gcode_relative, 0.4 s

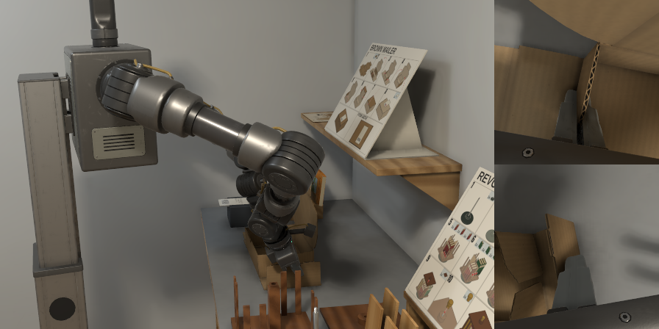R 474 -192 56, 49 24 -84, -15 -92 -35, 0. L 545 131 18, 39 -8 -92, -21 -98 0, 3. Base. Camera -112 -1597 711, 30 93 -23, 95 -31 -3

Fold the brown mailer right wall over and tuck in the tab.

T1 G91 G1 X1.8 Y-0.5 Z-30.9 A0.8 B-0.3 C0.1 S0.0
T2 G91 G1 X0.0 Y0.0 Z0.0 A0.0 B0.0 C0.0 S4.3
